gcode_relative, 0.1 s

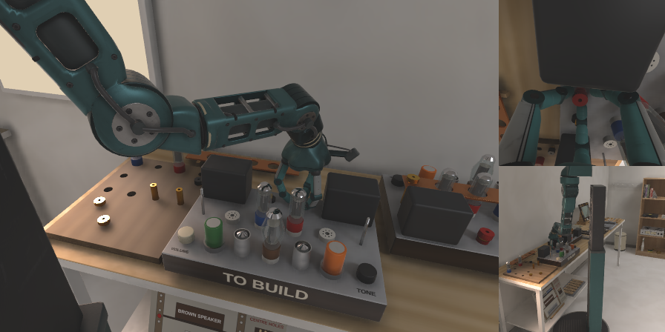R 249 -436 87, 0 0 -100, -65 76 0, 30, tips 0 -23 152, 20 12 152, -20 12 153. Base. Camera -250 -203 497, 83 -19 -52, -21 -98 2

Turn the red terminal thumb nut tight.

G91 G1 X0.0 Y0.0 Z0.0 A0.0 B0.0 C0.0 S29.1
